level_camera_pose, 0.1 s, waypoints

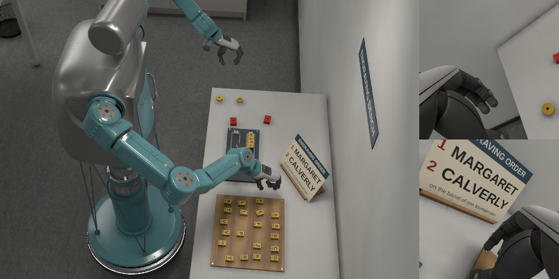R 214 1588 1090, 4 100 0, 100 -4 -4, 20, tips 15 23 124, 16 71 126, 7 44 74. L 82 1468 1633, 0 100 -1, -99 0 -16, 35, tips 15 -22 124, 24 -72 125, 6 -72 125. Base. Camera 2446, 0 77 64, 100 0 0
R553897523504600500600496496020t500500500i500500500m500500500 L521867658500600499401500484035t500500500i500500500m500500500 B500500500

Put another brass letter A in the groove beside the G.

R558899505503600499600497492020t500501500 L520867658500600500401500484036
